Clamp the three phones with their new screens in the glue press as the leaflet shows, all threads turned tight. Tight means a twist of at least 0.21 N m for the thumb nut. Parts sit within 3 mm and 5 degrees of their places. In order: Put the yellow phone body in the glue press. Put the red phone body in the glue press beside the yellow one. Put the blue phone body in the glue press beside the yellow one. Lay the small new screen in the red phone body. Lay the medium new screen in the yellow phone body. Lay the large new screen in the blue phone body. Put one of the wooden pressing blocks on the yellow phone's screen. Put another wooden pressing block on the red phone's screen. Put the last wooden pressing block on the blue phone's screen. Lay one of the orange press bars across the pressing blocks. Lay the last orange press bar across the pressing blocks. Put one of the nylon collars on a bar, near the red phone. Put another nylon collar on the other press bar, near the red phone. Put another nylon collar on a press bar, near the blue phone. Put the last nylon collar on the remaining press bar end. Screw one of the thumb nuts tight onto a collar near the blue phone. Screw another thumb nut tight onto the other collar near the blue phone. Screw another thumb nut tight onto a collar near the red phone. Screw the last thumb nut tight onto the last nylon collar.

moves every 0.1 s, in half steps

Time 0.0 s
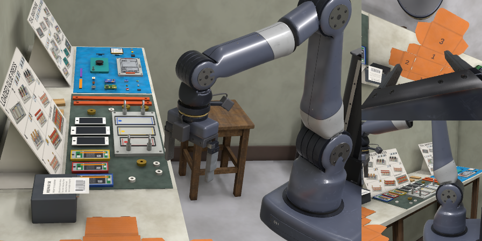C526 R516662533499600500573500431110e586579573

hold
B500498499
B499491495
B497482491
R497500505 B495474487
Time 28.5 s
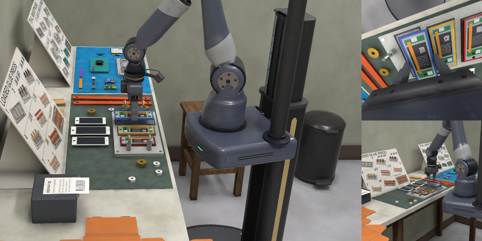C526 R475712700500600500514500401060e520582696

R508516531
hold
hold
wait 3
R500500500
R498500498
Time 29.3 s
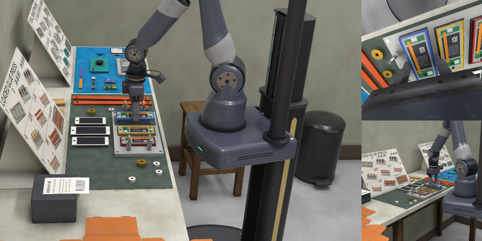C526 R475714702500600500514500401060e518582698

hold
R500500500
hold
hold
R502508502
R504516502
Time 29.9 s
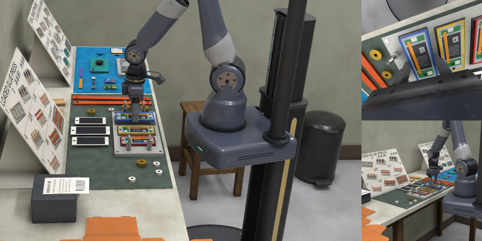C526 R475715702500600500514500401060e517583698

R502514502
R500510502
R500508502
R500506500
hold
hold
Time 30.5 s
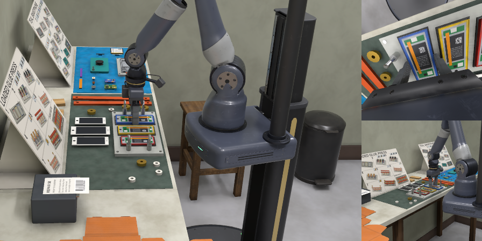C526 R475717703500600500514500401060e514584699

R502504500500500500510
R502504500500500500508
hold
hold
R502496498
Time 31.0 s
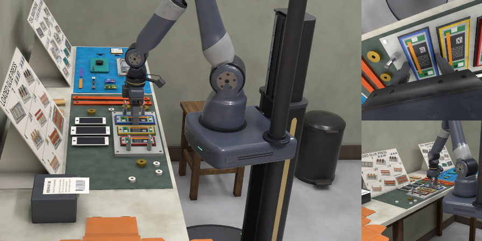C526 R475717703499600500514500401067e514584699

R502482498
R498464500
R494446500
R488442499500500500490
R482450499
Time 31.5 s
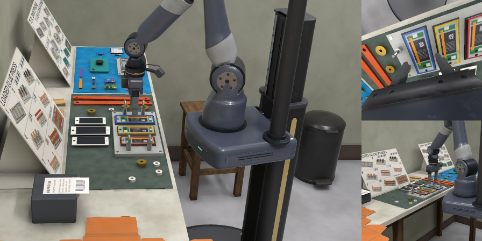C526 R474707702499600500514500401063e524580697

R474462498
R466476497
R454488496
R444500495
R430514494
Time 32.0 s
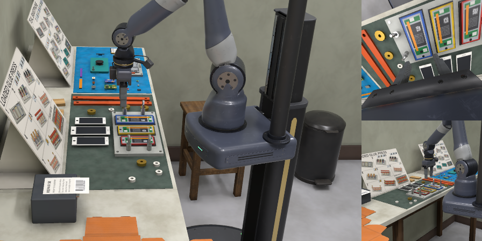C526 R463701701500600500514500401058e521581697

R418530493
R414542491
R416546491
R430544494
R454536496
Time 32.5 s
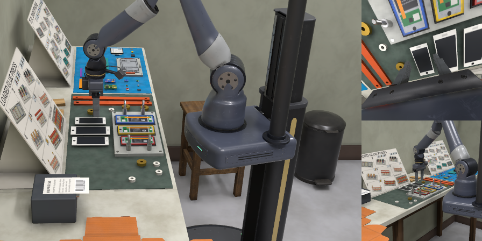C526 R441712699500600500514500401058e499592697

R476522498
R492508499
hold
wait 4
R502498500
hold
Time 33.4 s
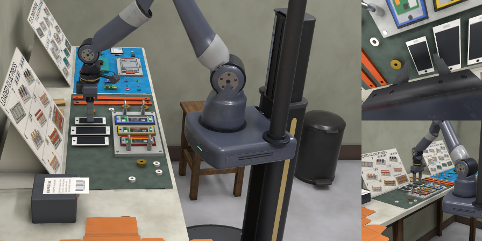C526 R438715699500600500514500401058e496595697

hold
R502508500
R502516500
R502518500
R500514502
R500508502
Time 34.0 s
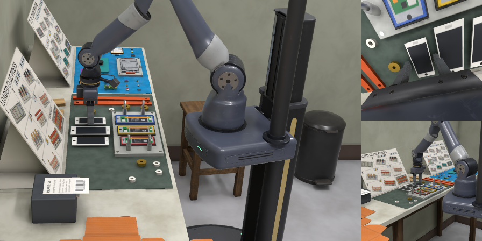C526 R438718699500600500514500401058e494596697

hold
R502500500
R502500500500500500481
hold
hold
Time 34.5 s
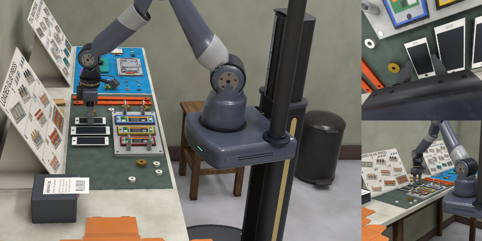C526 R438719699500600500514500401048e493597697

hold
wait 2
R502482500
R504468498
R517470487
R534480473
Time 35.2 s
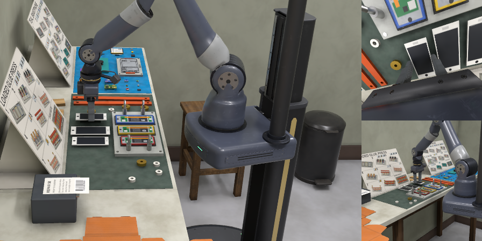C526 R440714698500600500514500401048e497594696

R556484456
R571488446
R579490440
R579492440
R579494440
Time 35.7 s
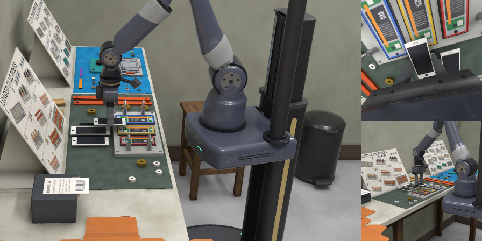C526 R458711683499600500514500401048e510586690

R577496440
R575498440
R575500442
R560504455
R543508469
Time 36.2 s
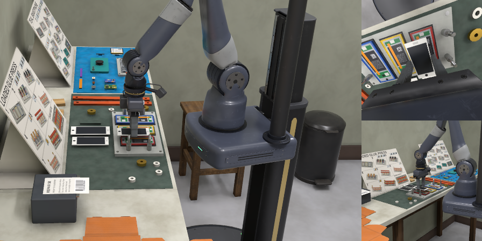C526 R478711667500600500514500401048e521582684

R524506482
hold
hold
hold
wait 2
R498500502
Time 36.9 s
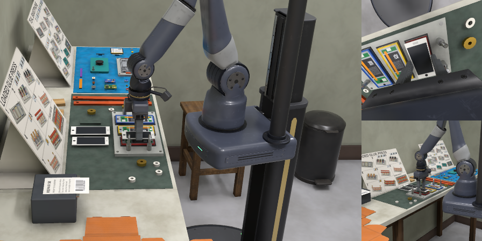C526 R481712665500600500514500401048e522582683

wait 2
R500500500
hold
R500502500
R500508500
R500516498
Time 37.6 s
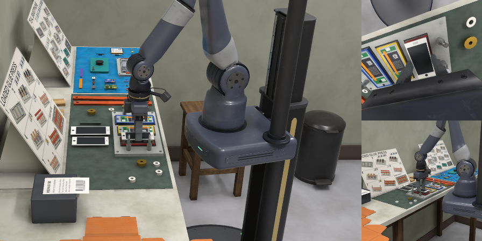C526 R481713665500600500514500401048e520582682

R502516500
R502512500
R500506500
hold
R500502502
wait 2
R500500502
R500498502
hold
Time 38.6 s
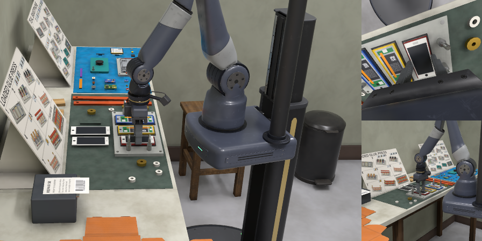C526 R481716665500600500514500401048e518584681

R502500502
R502502502
hold
R500502502
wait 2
R500502502502500500510
hold
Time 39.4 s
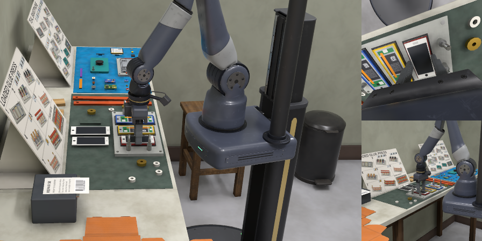C526 R481716665500600500514500401048e518584681

hold
hold
R500494500
R500482500
R496462500
